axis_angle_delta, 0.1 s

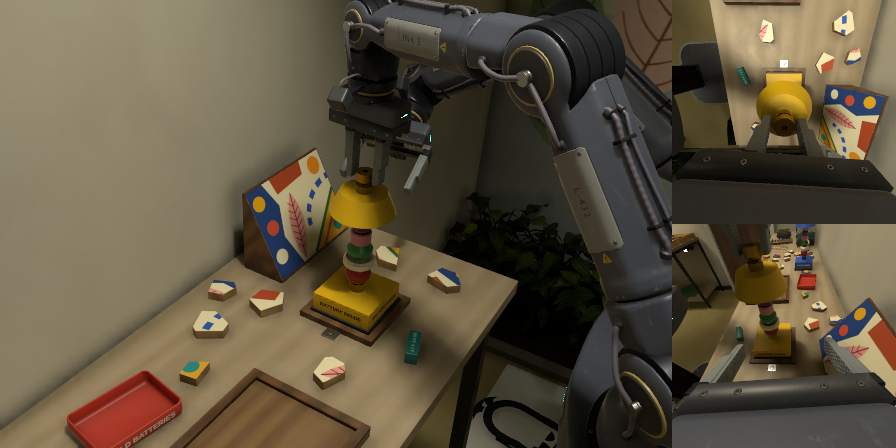R 584 -152 978, -4 88 -47, 100 4 0, 110. L 540 -15 1064, 0 0 -100, 99 -13 0, 36. Base. Camera 132 832 1566, 40 -74 -54, -87 -49 4

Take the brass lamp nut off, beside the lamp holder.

right position: 0.0 0.0 0.0
left position: 0.0 0.0 -0.1; rotation: 0.00 0.00 -1.00 28.5
base: 0.0 0.0 0.0
